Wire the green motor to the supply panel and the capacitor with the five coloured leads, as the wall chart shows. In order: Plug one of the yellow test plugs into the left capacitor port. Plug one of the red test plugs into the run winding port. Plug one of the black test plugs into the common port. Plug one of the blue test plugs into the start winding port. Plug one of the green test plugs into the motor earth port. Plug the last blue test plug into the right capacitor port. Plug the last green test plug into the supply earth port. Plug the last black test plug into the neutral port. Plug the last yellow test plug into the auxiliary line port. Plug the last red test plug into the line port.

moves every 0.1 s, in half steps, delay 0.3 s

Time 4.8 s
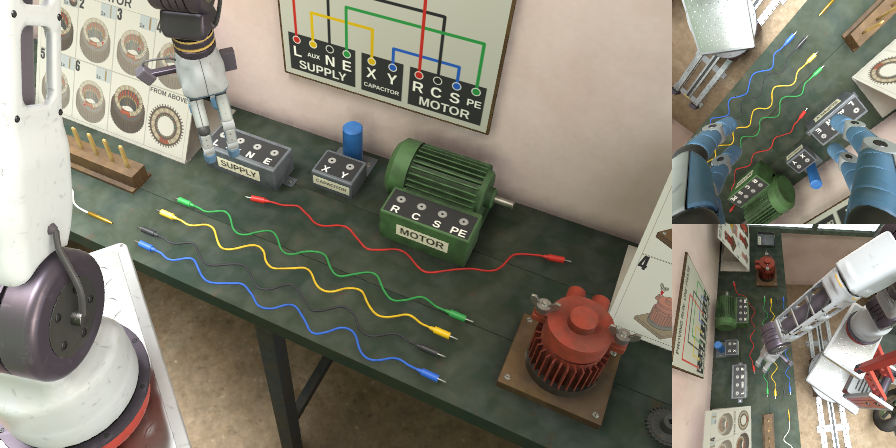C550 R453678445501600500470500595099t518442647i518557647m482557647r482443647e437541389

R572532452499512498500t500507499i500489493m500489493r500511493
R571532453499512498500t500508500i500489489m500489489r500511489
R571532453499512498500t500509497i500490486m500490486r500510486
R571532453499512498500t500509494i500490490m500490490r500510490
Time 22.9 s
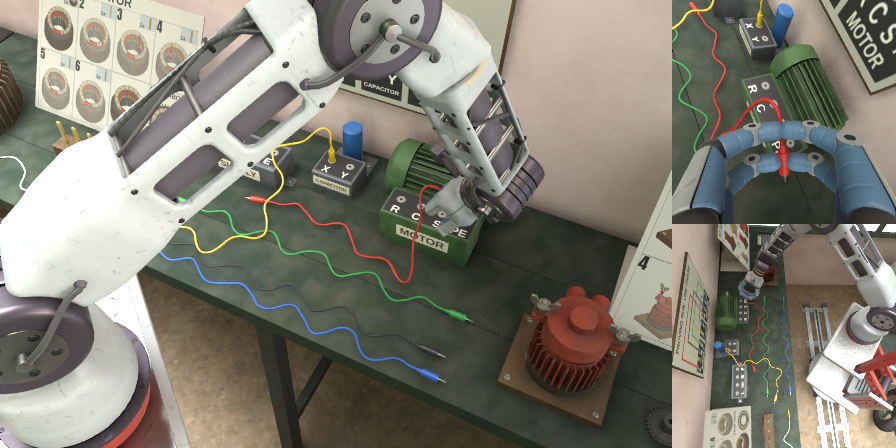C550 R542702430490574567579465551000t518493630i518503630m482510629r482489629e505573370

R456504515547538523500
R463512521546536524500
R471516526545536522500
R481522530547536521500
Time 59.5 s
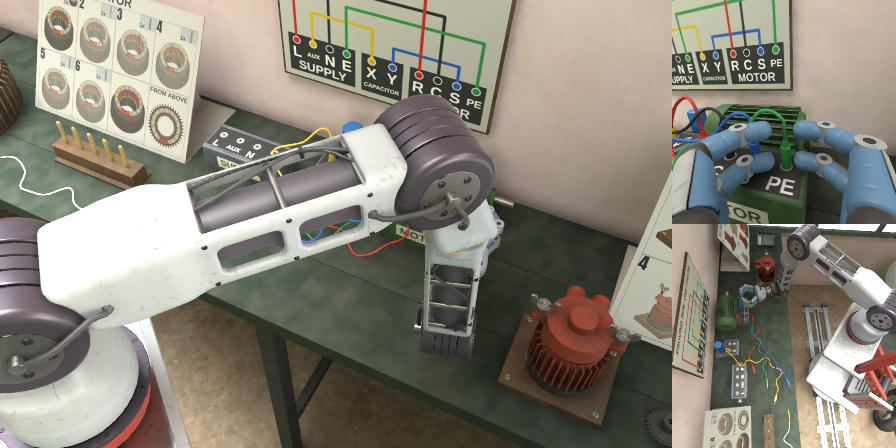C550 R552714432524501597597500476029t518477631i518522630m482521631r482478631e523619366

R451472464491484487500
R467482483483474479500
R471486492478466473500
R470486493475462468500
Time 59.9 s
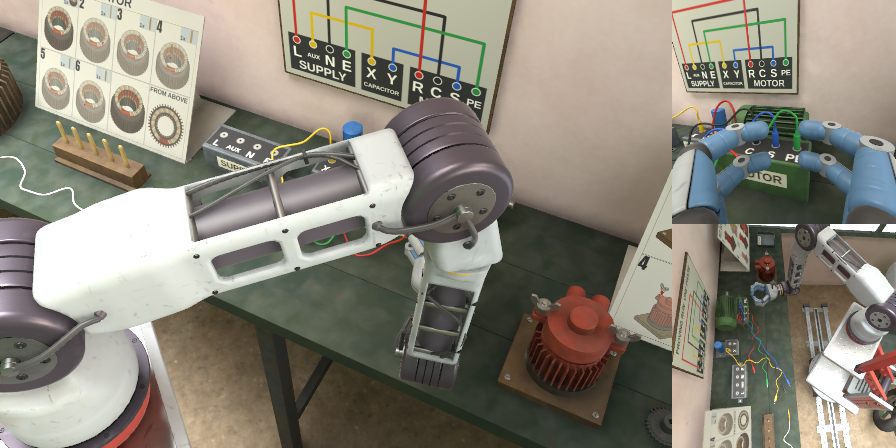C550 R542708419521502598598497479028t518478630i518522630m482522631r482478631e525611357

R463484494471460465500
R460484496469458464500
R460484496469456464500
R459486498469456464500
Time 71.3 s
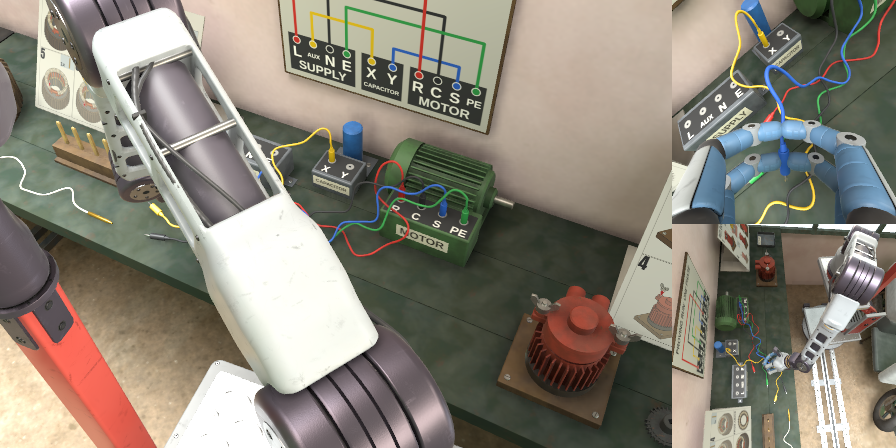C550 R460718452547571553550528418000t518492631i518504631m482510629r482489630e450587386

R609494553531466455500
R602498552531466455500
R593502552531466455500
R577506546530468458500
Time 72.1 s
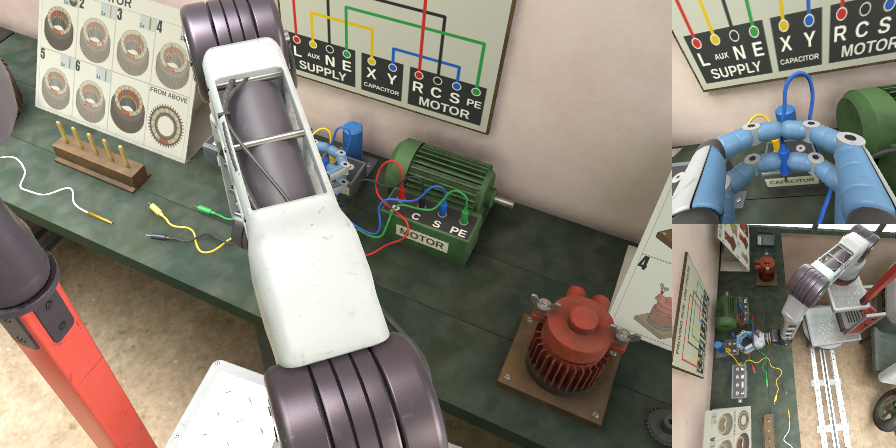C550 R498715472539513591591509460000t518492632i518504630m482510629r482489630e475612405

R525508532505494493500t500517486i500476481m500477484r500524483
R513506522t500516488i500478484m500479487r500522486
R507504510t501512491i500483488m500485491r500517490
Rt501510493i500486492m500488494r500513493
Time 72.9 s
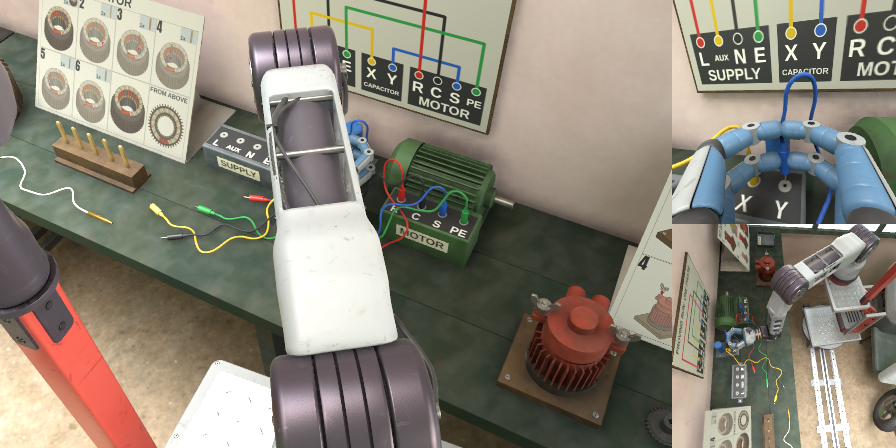C550 R505716480531500595595500469000t519491632i518504631m482510630r482489631e487623409

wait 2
R499504503
R499510507
R499512507
R499510503
R500512500
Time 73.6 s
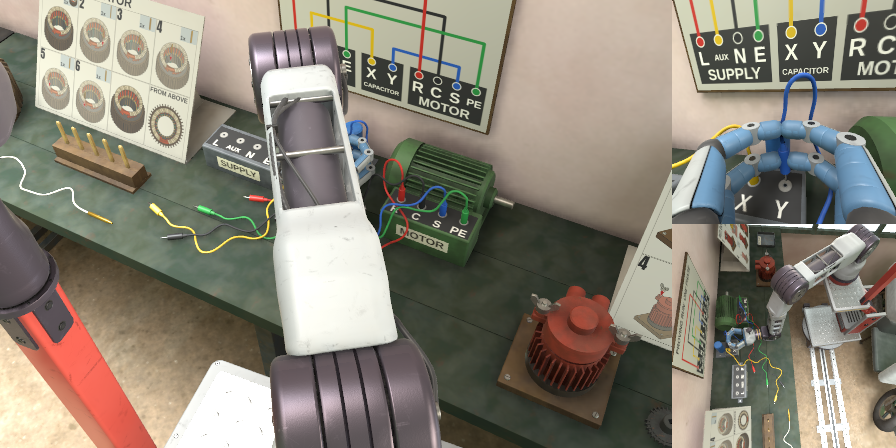C550 R505717481531500595595500469000t518491632i518504631m482510630r482489631e487623409

R500516500
R502520499
R502522499t500511492i500484489m500486492r500515491
R502526499t500513491i500482487m500484490r500517489
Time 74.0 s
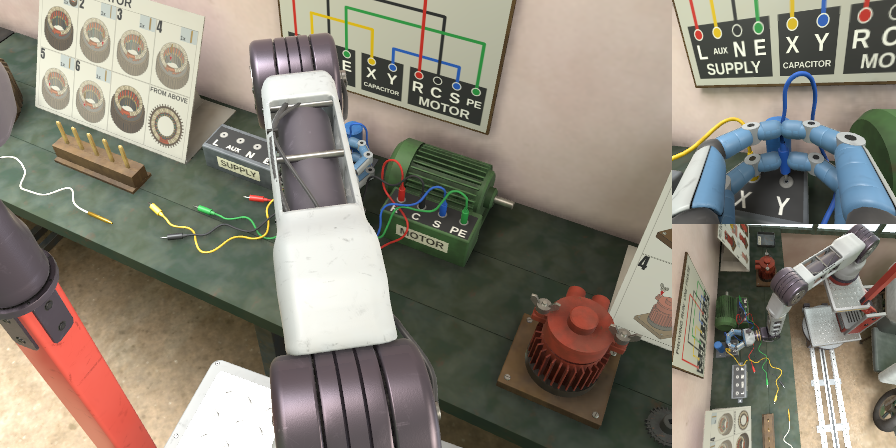C550 R505720481531500595595500469000t518491632i518504631m482510630r482489631e487626409

R502526499t500515489i500480485m500481488r500520487
R502526499t500516488i500478483m500479486r500522485
Rt500518486i500475480m500477484r500524483
Rt500519484i500473477m500475481r500526481
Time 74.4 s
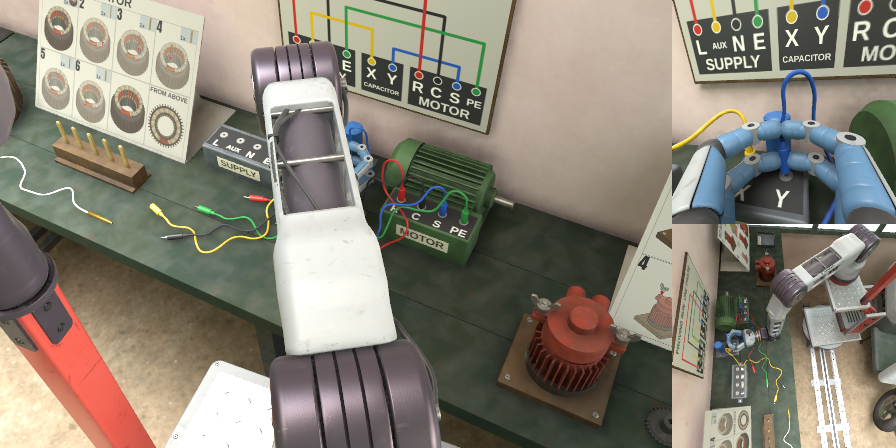C550 R505722481531499595595500469000t519492632i518504631m482510630r482489630e487629409

hold
hold
hold
hold
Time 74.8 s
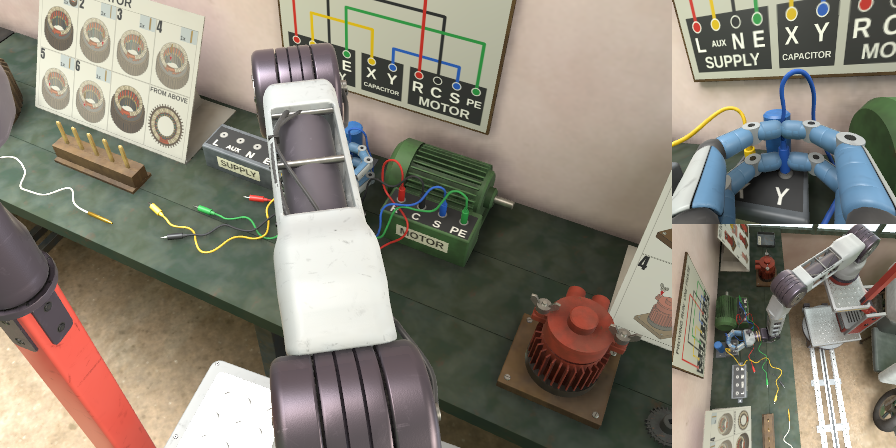C550 R505722481531500595595500469000t519492632i518504631m482511630r482490630e487629409

R502516499499494498500
R502514499499488498500
R502516499500490500500
R501520497m500475482
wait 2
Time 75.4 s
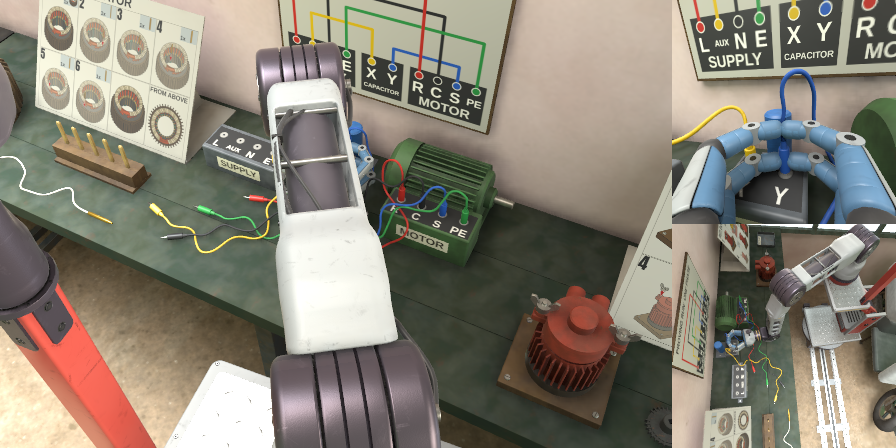C550 R505722481526500597597500474000t519492632i518504631m482510630r482490630e489629410

hold
hold
hold
hold
hold
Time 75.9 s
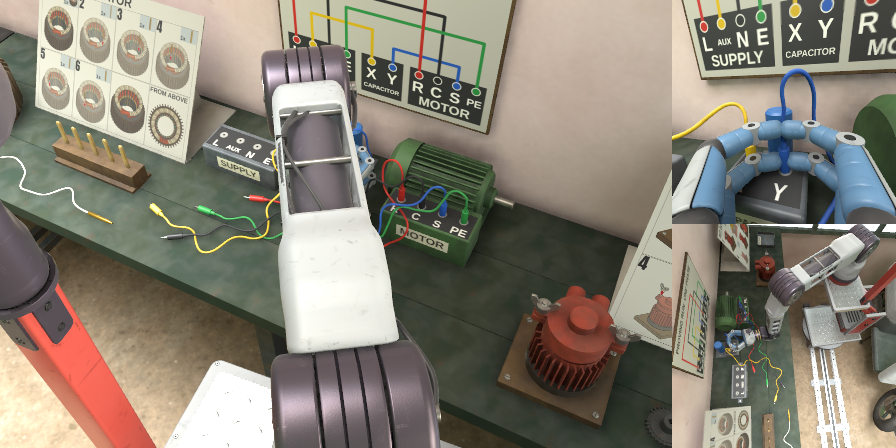C550 R505723481525499597597500475000t519492632i518504631m482510630r482490630e490630410

R502506499t500517486i500477480m500477484r500523483
R502502499t500505493i500492491m500490493r500510493
R500500500t500492498i500510498m500505499r500495499
R499500498t500487500i500517500m500511501r500489501
R493498481t500485501i500519501m500513501r500488501
R487496464498500501500t500492501i500512502
R478494457496506506500i500504500m500504500r500497500
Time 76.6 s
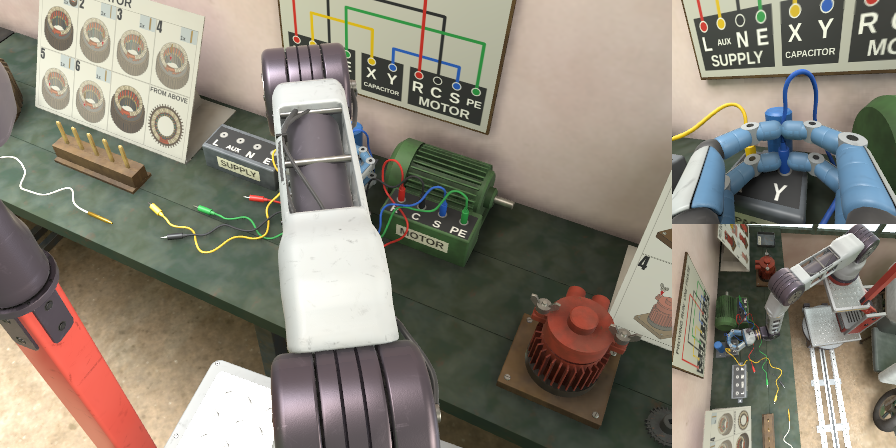C550 R505723481525500597597500475009t519486630i518511629m482514629r482486629e489629410

R476492461494514514500m500500501
R468490463489520523500t500501500
R464492464487526531500m500499500
R453490465482532536500
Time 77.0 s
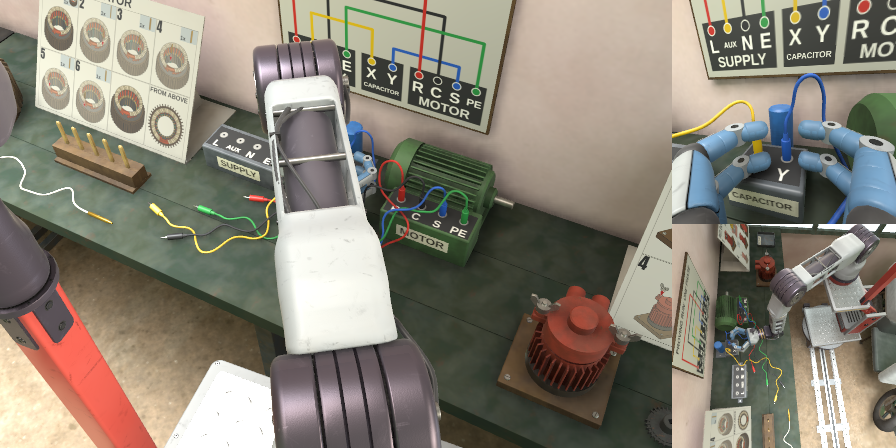C550 R502722474528502596596502472029t519478631i518522631m482523630r482478631e483625409

R443490466480536539500
R432490467479538542500
R427492472478540545500
R423492476478540545500
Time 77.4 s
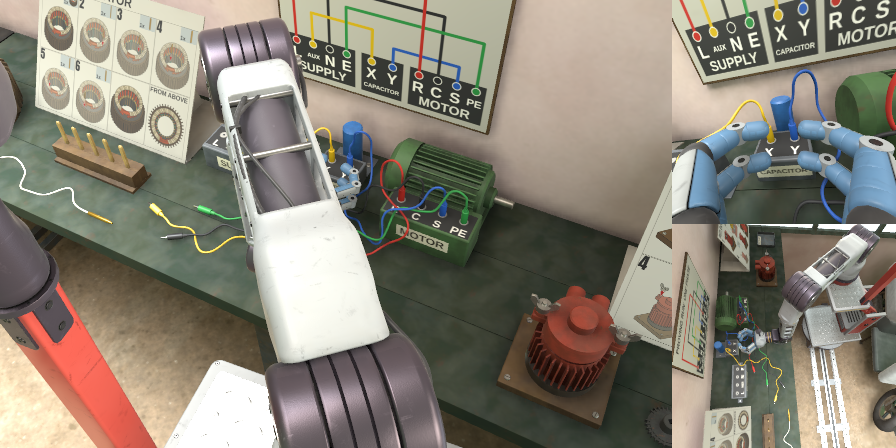C550 R494721467542519589587519454027t519478631i518522630m482522630r482478630e467612403

R420494480478540545500
R418498483478538545500
R418498488478538545500
R418500492478538545500
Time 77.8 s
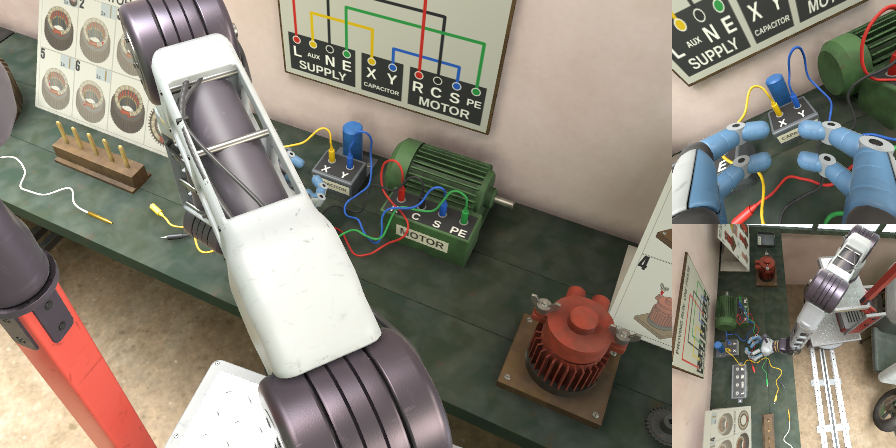C550 R480720460554545571563534430027t519478631i518522630m482522630r482478630e455598394

R419502496478538545500
R425506497478538545500
R428508500480538544500
R434512502480538544500
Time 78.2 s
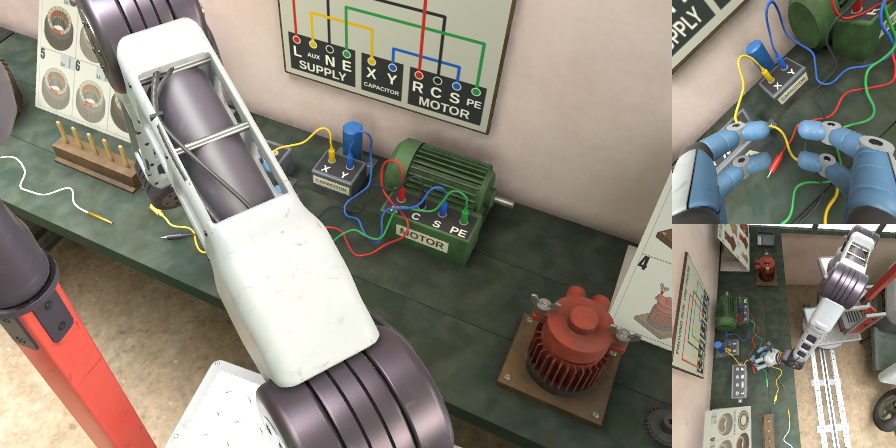C550 R463720457552571548530538412027t519478631i518522630m482522630r482478630e452592389

R441516503478538545500
R451518505478536545500
R458520505480536544500
R470524506480534541500
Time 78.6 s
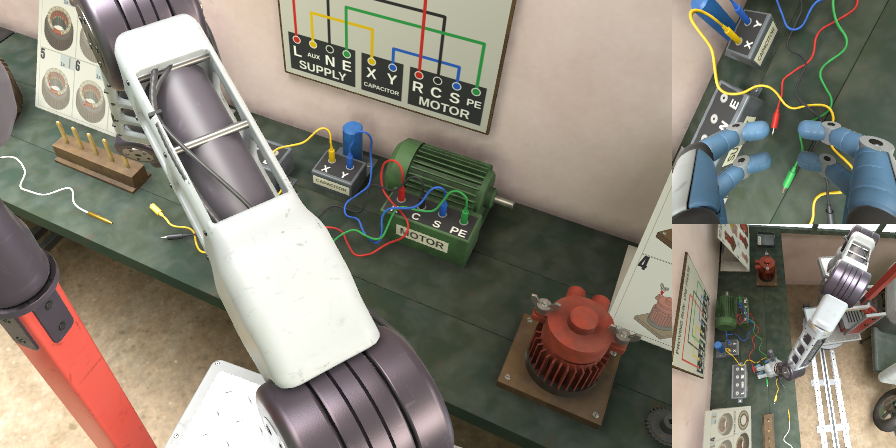C550 R448723457537589525495529404027t519478631i518522630m482522630r482478630e453592390

R481524507482530536500
R490526507486524530500
R496526506488518521500
R502518504493510513500
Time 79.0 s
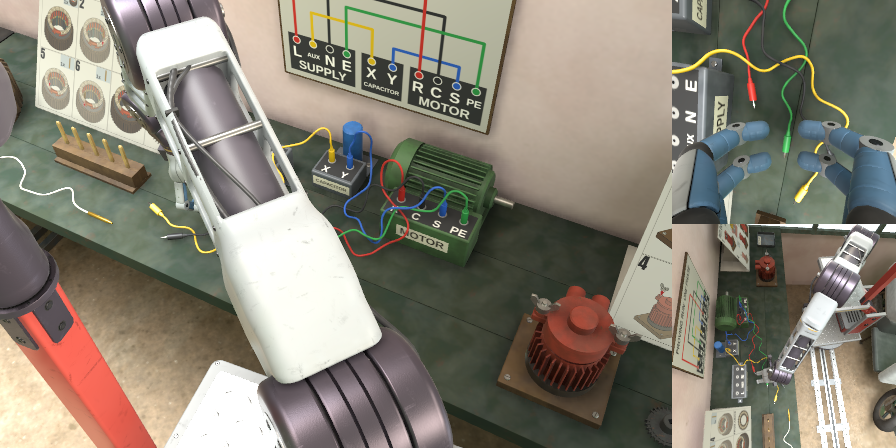C550 R439727458513599507466511407027t519478631i518522630m482522630r482478630e459597395

hold
hold
hold
hold
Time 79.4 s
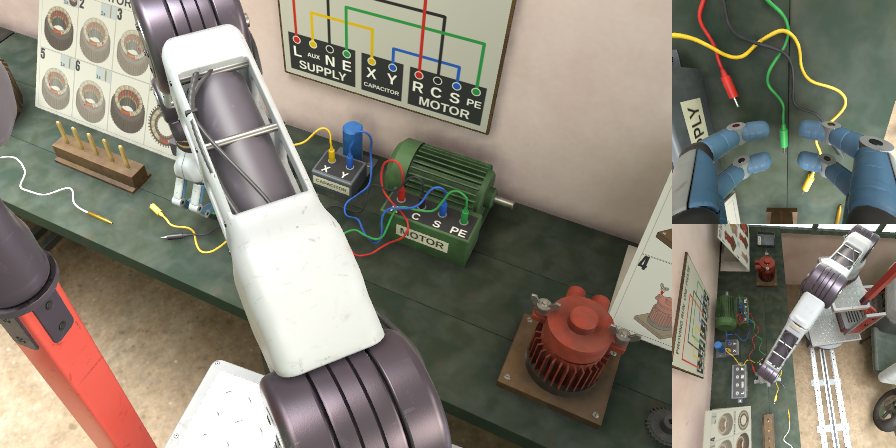C550 R438731459500600500456500410027t519478631i518522630m482522630r482478630e462600398

R502528499t500503499i500497500m500497500r500503500
R502554499t500505499i500495500m500495500r500505500
R504564498500500500500t500504500
R500548500t500503500i500495500m500495500r500505500
R500528500t500502500i500495500m500495500r500505500
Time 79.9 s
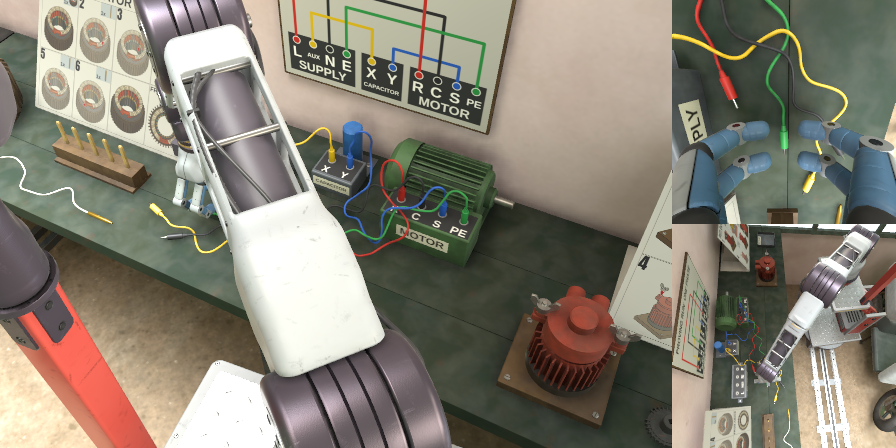C550 R438734459500600500456500410025t519480631i518521630m482521630r482479630e462604399

Rt500503500i500495500m500495500r500505500
Rt500503500i500495500m500495500r500505500
Rt500503500i500495500m500495500r500505500
Rt500504500i500495500m500501500r500499500
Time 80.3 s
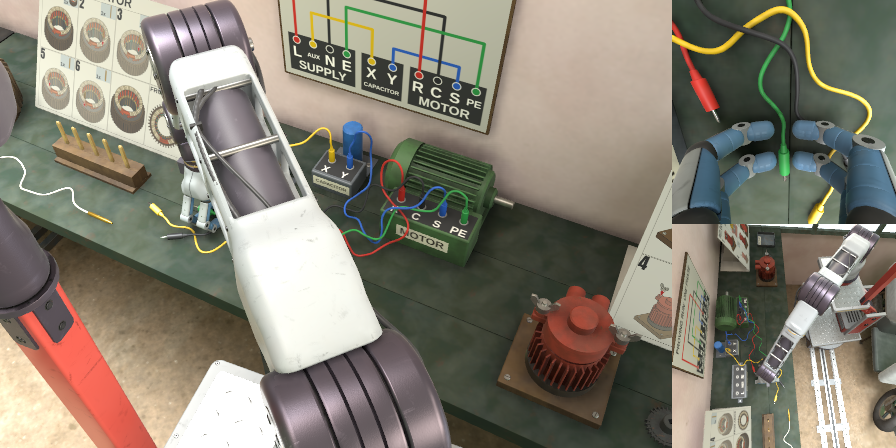C550 R438743459500600500456500410015t519484630i518515630m482515630r482485630e461610400

R500502500t500504500i500495500m500501500r500499500
Rt500504500i500495500
Rt500504500i500495500
Rt500504500i500495500
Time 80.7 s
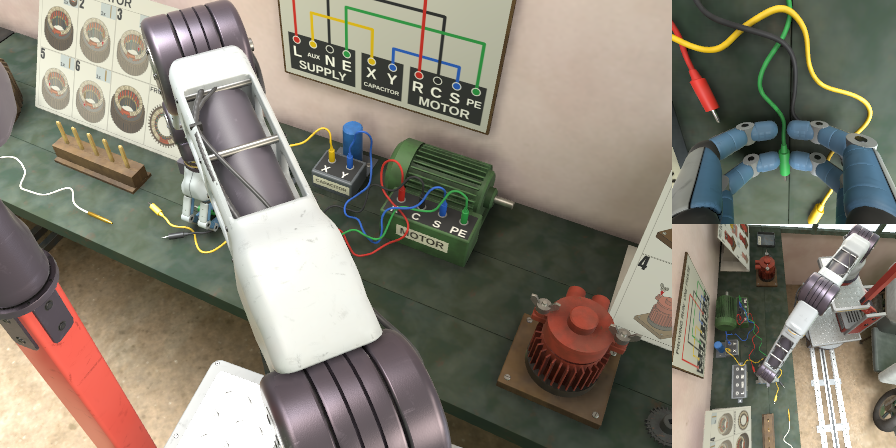C550 R438743459500600500456500410006t519488631i518510630m482513631r482487631e461609400

Rt500504500i500495500
Rt500505500i500500499
Rt500503499
Rt500507495i500488493m500489495r500511495
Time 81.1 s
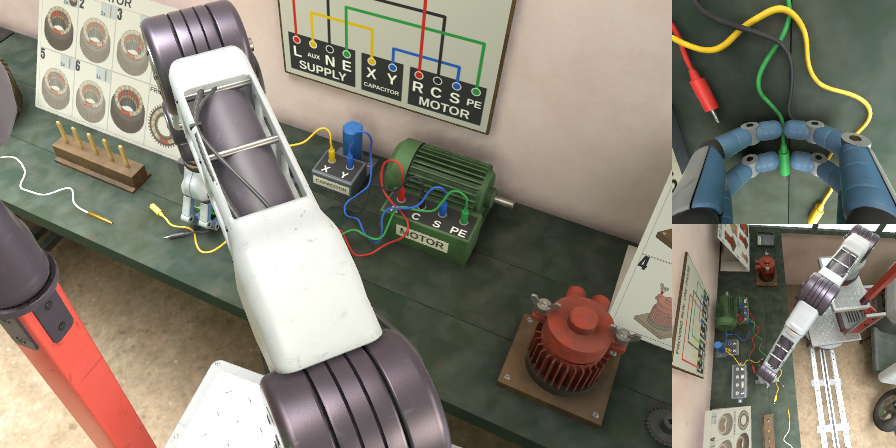C550 R438743458500600500456500410000t519492631i518507631m482513631r482487631e461609400

Rt500512490i500478485m500480487r500520487
R500500500t500516486i500472478m500474481r500526481
R501488502502500499500i500473479
R503472501503496496500t500516487m500476483r500524483
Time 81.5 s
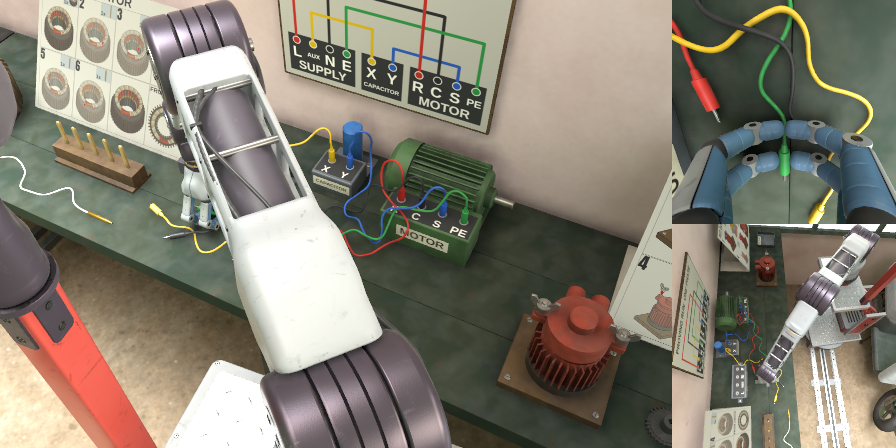C550 R438743459500600500456500410000t519494631i518508631m482511630r482489630e461609400

R504458503504490487500
R504452504508482476500
R508448507512476465500
R514444511513470460500
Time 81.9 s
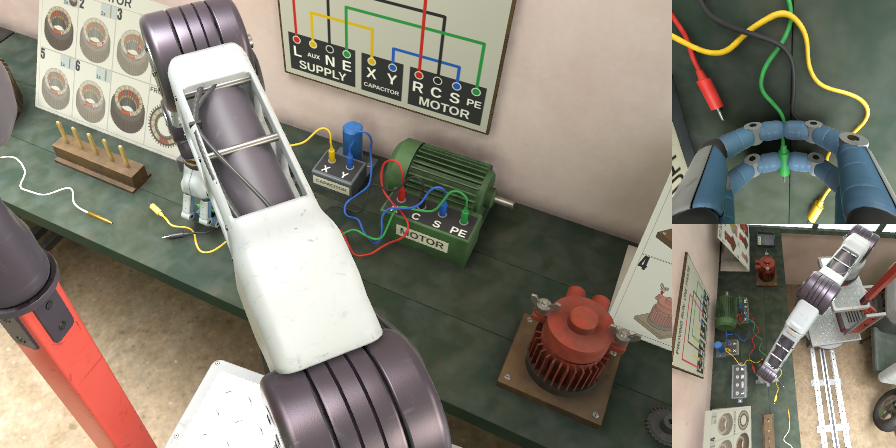C550 R439739459502600501457502410000t519494631i518506630m482510629r482489629e461606399

R519444515515466454500
R522446518517464449500
R525450519519464448500
R527456522519464448500
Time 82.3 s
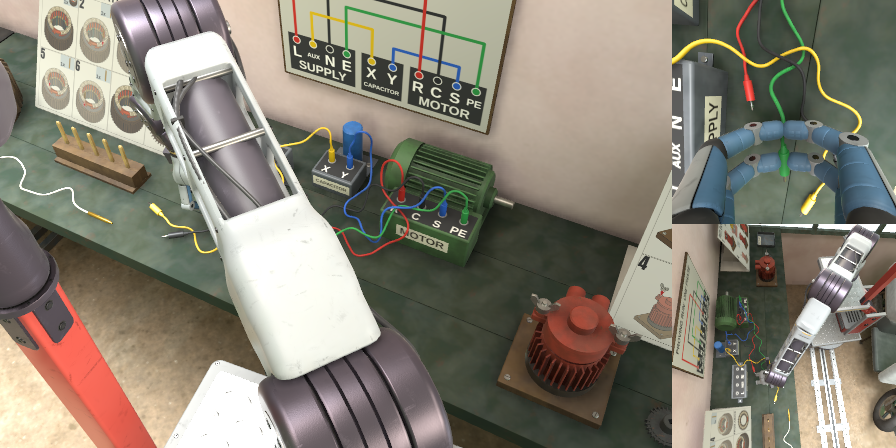C550 R442728461524596511476517404000t519494631i518506630m482510629r482489629e454600394

R530464525516464447500
R533470526516462447500
R536476527518462446500
R536480527519462448500
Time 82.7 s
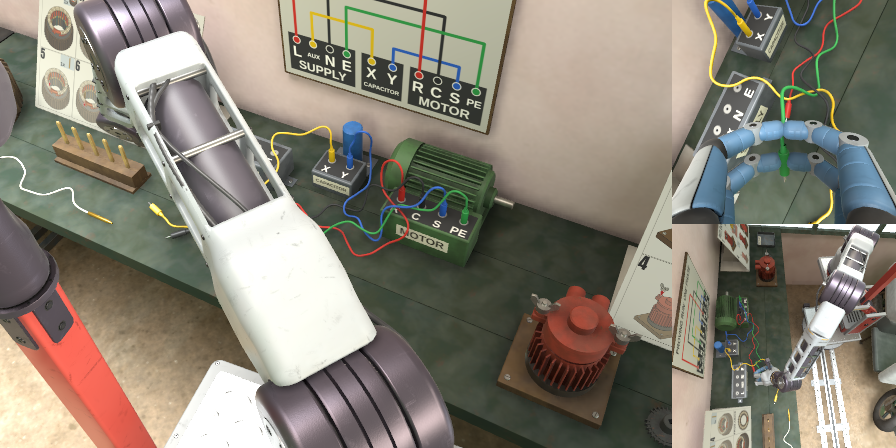C550 R448718465551580531509531405000t519494631i518506630m482510629r482489629e448599390

R535488529519464448500
R535490529519464448500
R534498532519462448500t500517486
R534500532517462449500
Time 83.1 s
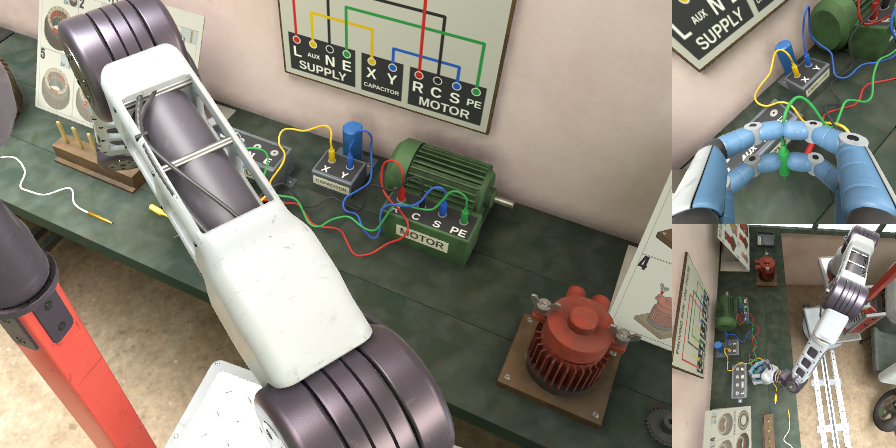C550 R455713471564555554544531416000t519494631i518506630m482510629r482489629e445604390

R530504532516464452500
R527506531517466453500
R522508527515470459500
R519508524512476467500
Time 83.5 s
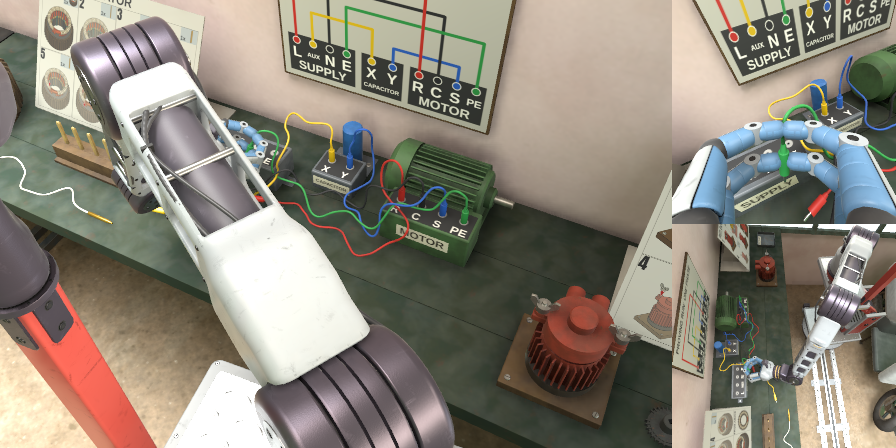C550 R462711478562525575573518434000t519494631i518506630m482510629r482489629e447614393

R518508527507484479500
R520508530505492488500
R515506521502496495500
R507502510
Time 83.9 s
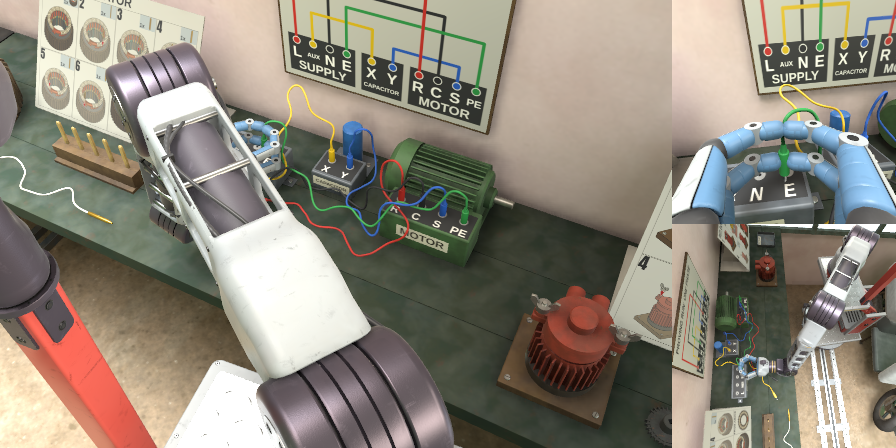C550 R466712484550503587587502450000t519494631i518506630m482510629r482489629e452624398

hold
hold
hold
hold
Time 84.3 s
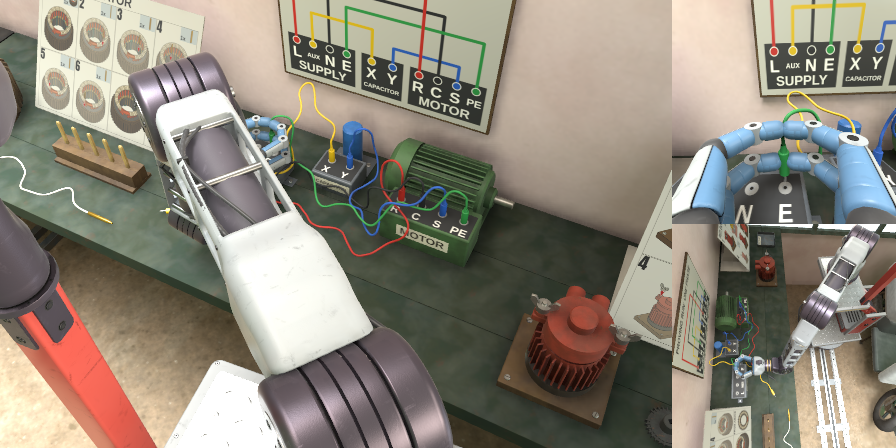C550 R469712488547500588588500453000t519494631i518506630m482510629r482489629e454626399

hold
R500506500
R500512500
R500518500
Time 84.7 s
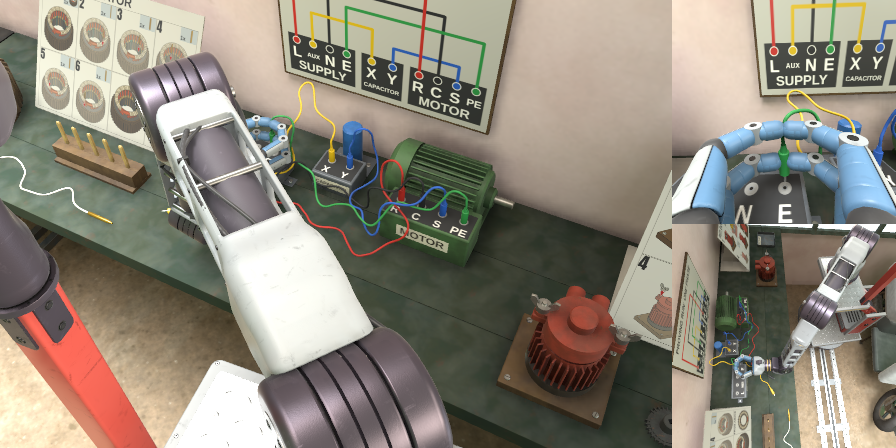C550 R469713488547500588588500453000t519494631i518506630m482510629r482489629e454626399

R498518501
R498520501
R500520500
R502524499
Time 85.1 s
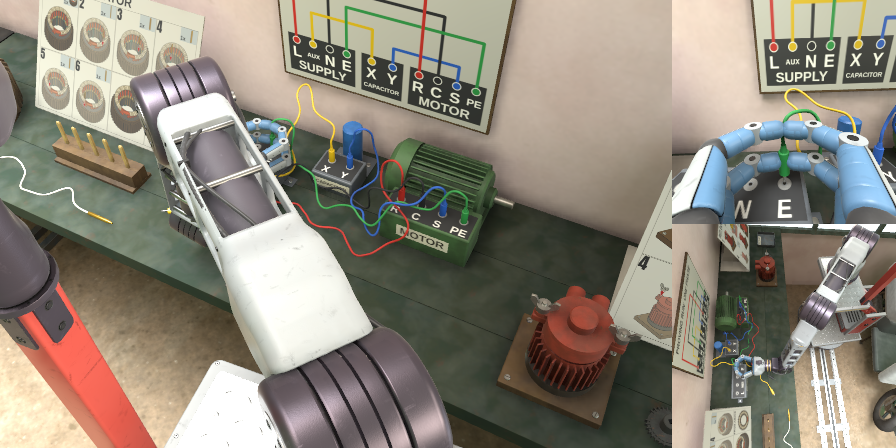C550 R469715488547500588588500453000t519494631i518506630m482510629r482489629e454629399

R502524499
R502522499
hold
hold
